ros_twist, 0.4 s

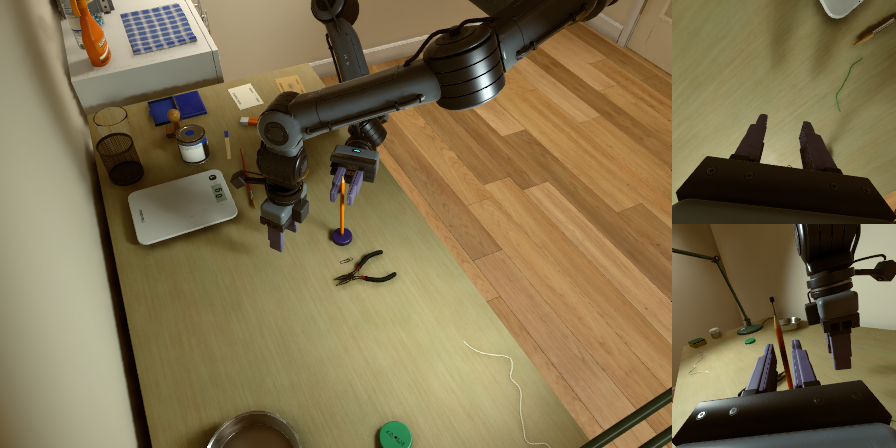R 477 218 884, 64 77 0, 77 -64 0, 23. L 604 214 817, 6 -7 -100, -76 -65 0, 46. Base. Camera 774 869 1611, -26 -61 -75, -92 40 0

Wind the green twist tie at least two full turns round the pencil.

right_twist: {linear: {x: 0.000, y: 0.000, z: 0.000}, angular: {x: 0.00, y: 0.00, z: 0.00}}
right_gripper: {position: 0.023}
left_twist: {linear: {x: -0.039, y: -0.183, z: -0.044}, angular: {x: 0.11, y: 0.10, z: -0.02}}
left_gripper: {position: 0.046}
cmd_vel: {linear: {x: 0.000, y: 0.000}, angular: {z: 0.000}}
